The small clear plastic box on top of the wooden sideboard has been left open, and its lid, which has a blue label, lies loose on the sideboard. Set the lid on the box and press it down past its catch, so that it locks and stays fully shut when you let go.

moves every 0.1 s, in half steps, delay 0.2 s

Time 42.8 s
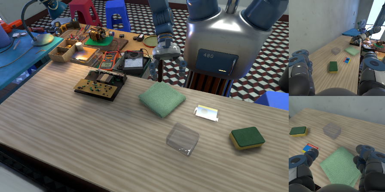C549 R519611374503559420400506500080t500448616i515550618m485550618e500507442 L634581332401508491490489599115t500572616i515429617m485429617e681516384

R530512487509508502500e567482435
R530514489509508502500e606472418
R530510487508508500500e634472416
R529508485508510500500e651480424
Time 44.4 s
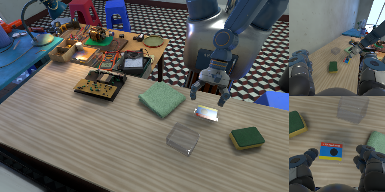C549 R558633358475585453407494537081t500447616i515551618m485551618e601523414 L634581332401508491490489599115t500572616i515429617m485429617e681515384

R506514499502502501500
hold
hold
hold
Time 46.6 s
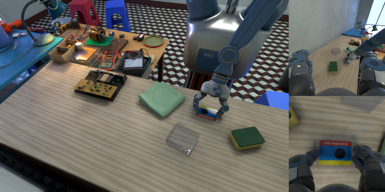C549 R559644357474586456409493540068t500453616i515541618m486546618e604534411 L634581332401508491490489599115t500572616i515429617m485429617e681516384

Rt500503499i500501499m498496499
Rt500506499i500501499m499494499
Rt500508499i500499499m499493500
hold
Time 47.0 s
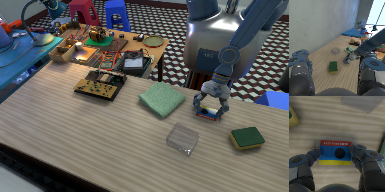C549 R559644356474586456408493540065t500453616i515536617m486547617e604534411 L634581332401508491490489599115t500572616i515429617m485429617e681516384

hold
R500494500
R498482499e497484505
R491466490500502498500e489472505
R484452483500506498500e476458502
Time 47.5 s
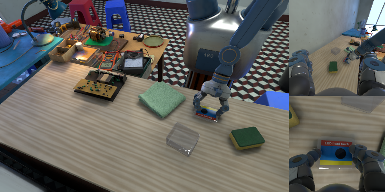C549 R559643356474586456409493540063t500455616i515535617m485548618e604532412 L634581332401508491490489599115t500572616i515429617m485429617e681516384

R476442475500508500500e452442495
R470438468500508500500
R462446460500508500500
R454458453500510500500
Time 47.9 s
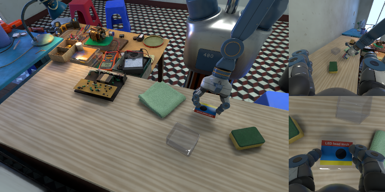C549 R554631351472586457411493544063t500456616i515534617m485548618e594521411 L634581332401508491490489599115t500572616i515429617m485429617e681516384

R449474446500512500500
R446490443500510502500
R448500442500510502500
R451504448500510500500
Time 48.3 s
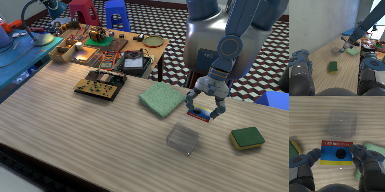C549 R543625339469586460414493551063t500456616i515534617m485548618e574516405 L634581332401508491490489599115t500572616i515429617m485429617e681516384

R460504458500506500500
R470504470500504500500
R486502485
R497500497
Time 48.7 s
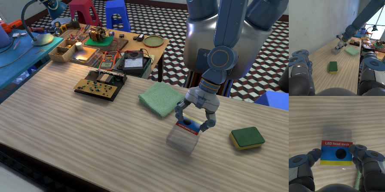C549 R533626329466586463418492556063t500456616i515534617m485548618e560521401 L634581332401508491490489599115t500572616i515429617m485429617e681516384

hold
hold
R494502493
R490506484502502500500e486516493
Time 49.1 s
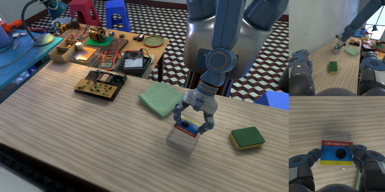C549 R533626329466586462418492556063t500456616i515534617m485548618e560521401 L634581332401508491490489599115t500572616i515429617m485429617e681516384

R484510477
R484510477
R488512482
R496514491502500500500
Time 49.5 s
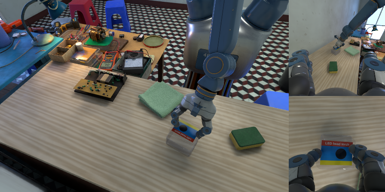C549 R530628325466587464418492557063t500456616i515534617m485548618e556526399 L634581332401508491490489599115t500572616i515429617m485429617e681516384

R499512496
R500510498
R500512500
R500512500
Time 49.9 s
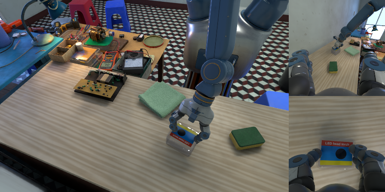C549 R530631323466587464418491557063t500456616i515534617m485549618e554529397 L634581332401508491490489599115t500572616i515429617m485429617e681516384

R500512500
R499518502
R499520502
R499524502
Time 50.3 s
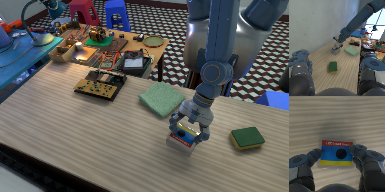C549 R530632323466587464418492557063t500457616i515534617m486549618e554530397 L635580332401508491490489599115t500572616i515429617m485429617e681516384

hold
R497524503502500500500
hold
hold
R497508503
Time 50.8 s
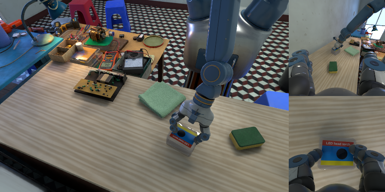C549 R530632323466587463418493557062t500457615i515534617m487551617e555530397 L635580332401508491490489599115t500572616i515429617m485429617e681516384

R497498503t500503500
R496496501t500501500i500503500m498492499
Rt500496501i500510501m499497500
Rt500493501i500515501m500501500
Rt500493500
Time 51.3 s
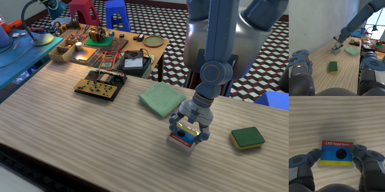C549 R530632323466587464418492557064t500456616i515535617m485549618e554529397 L634581332401508491490489599115t500572616i515429617m485429617e681516384

Rt500493500
Rt500494499
Rt500497500
R500494502t500497500i500504500m500504500
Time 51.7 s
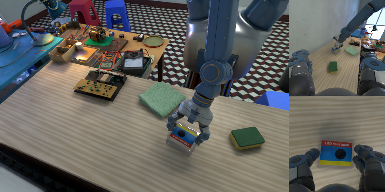C549 R530632323466587464418492557077t500449616i515548618m485549618e554529397 L634581332401508491490489599115t500572616i515429617m485429617e681516384

R500474502t500493500i500510500m500509500
R502450508t500490500i500512500m500512500
R505432530e507436529
R508422552e516418543
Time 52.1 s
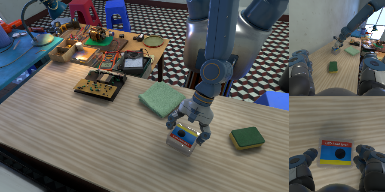C549 R530628323466587464418492557087t500444616i515554618m485554618e553525399 L634581332401508491490489599115t500572616i515429617m485429617e681516384

R512428561
R512440561
R507454550
R506468534
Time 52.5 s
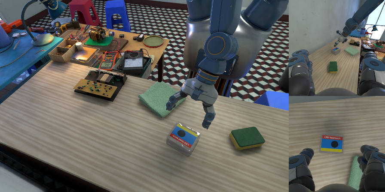C549 R532612334466587464418492557101t500437616i515561618m485561618e557508409 L634581332401508491491489599115t500572616i515429617m485429617e681516384

R502484518
hold
hold
hold
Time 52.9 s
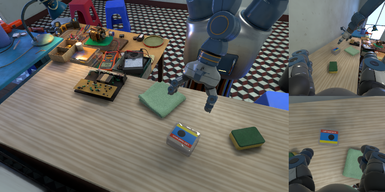C549 R533606340466587464418492557102t500437616i515561618m485562618e557503413 L634581332401508491490489599115t500572616i515429617m485429617e681516384

hold
hold
hold
hold
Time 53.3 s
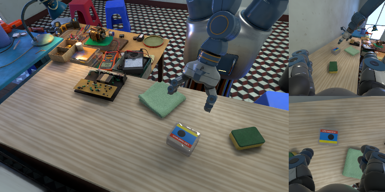C549 R533606340466587464418492557102t500437616i515561618m485562618e557503413 L634581332401508491490489599115t500572616i515429617m485429617e681516384

hold
hold
hold
hold
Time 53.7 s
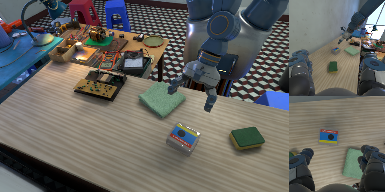C549 R533606340466587464418492557102t500437616i515561618m485562618e557503413 L634581332401508491490489599115t500572616i515429617m485429617e681516384

done
